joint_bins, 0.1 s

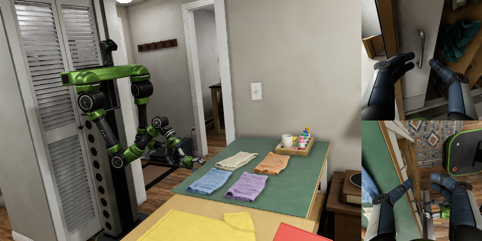R joints -17 13 120 -13 -94 -165, 524 -99 889, 1 0 -100, -100 5 -1, 36, tips 0 -27 145, 12 26 146, -12 26 147. L joints -13 -17 109 -9 -59 15, 538 165 744, 97 0 -26, -26 0 -97, 29, tips 0 24 146, 12 -22 147, -12 -23 146. Torso joints 516. Base. Camera 1378 -1255 1437, -55 81 -22, 83 54 -12

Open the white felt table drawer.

128 128 128 128 128 128 73 128 128 128 128 128 128 128 128 128 129 132 123 129 129 126 49 128 126 127 128 130 127 128 129 128 128 128 128 128
